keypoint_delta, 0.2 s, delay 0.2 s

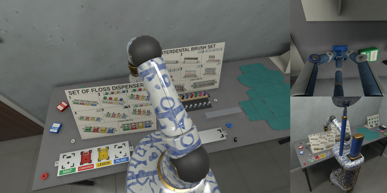R -53 758 562, -1 100 1, -92 -1 38, 15, tips 0 -15 147, 13 8 146, -13 8 147. Base. Head -10 57. Camera 800, 0 83 55, 100 0 0

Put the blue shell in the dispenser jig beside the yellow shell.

R498503499496500503504500500t500501500i500500500m500500500 B500500500
